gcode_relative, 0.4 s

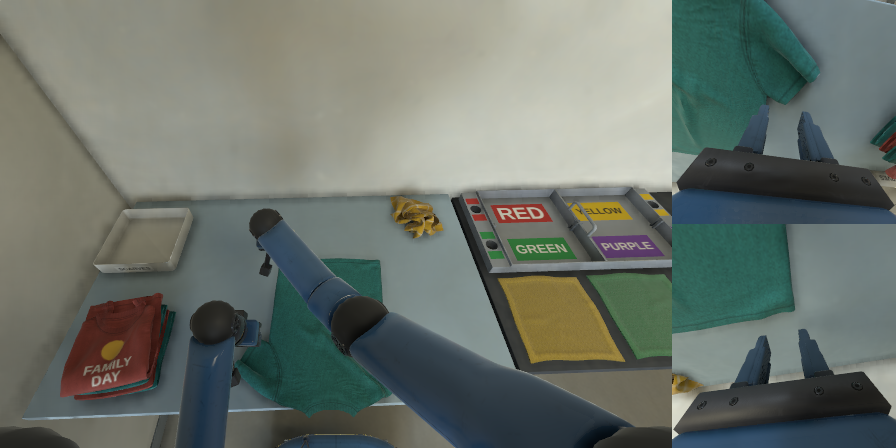R 632 157 117, 37 0 -93, -1 100 0, 39. L 367 212 115, 21 0 -98, -1 100 0, 40. Base. Head 0 50. Camera 108 0 854, 64 0 -77, 0 -100 0

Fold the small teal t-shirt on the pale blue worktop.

T1 G91 G1 X0.0 Y0.1 Z-26.5
T2 G91 G1 X0.2 Y0.1 Z-26.4
